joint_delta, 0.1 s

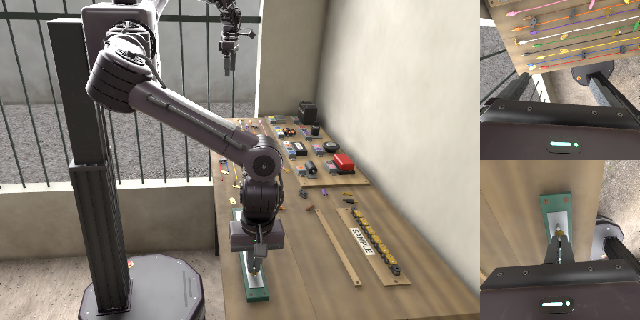R joints 90 93 -117 81 -63 12 -5, 323 -577 34, 1 13 -99, -100 9 0, 5. L joints 148 55 -139 117 -79 28 -60, 418 291 289, 0 0 -100, -36 -93 0, 110. Torso joints 805. Base. Camera 158 -1169 596, 19 88 -44, 98 -20 2

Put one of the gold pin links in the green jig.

R498503504521502458515496 L500499501500500500501500 B500500500
